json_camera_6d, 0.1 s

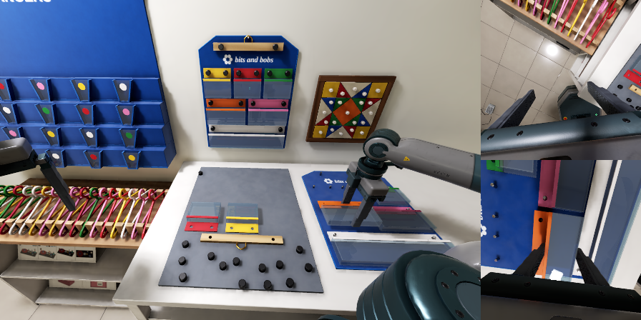R 366 177 642, 0 84 55, -3 55 -84, 72. L -447 124 408, 0 84 54, 82 -31 48, 128. Base. Head -35 33. Camera 1345, 0 -84 -55
{"right": {"position": [0.366, 0.177, 0.642], "rotation": [1.000, 0.017, -0.026, -0.031, 0.548, -0.836], "gripper": 0.072}, "left": {"position": [-0.447, 0.124, 0.408], "rotation": [-0.575, -0.446, 0.686, 0.818, -0.312, 0.483], "gripper": 0.128}, "base": [0.000, 0.000, 0.000], "head": [-0.611, 0.575]}

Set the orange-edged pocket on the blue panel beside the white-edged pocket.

{"right": {"position": [0.365, 0.188, 0.648], "rotation": [0.999, 0.022, -0.031, -0.038, 0.547, -0.836], "gripper": 0.069}, "left": {"position": [-0.447, 0.124, 0.408], "rotation": [-0.575, -0.446, 0.686, 0.818, -0.313, 0.482], "gripper": 0.128}, "base": [0.000, 0.000, 0.001], "head": [-0.609, 0.576]}
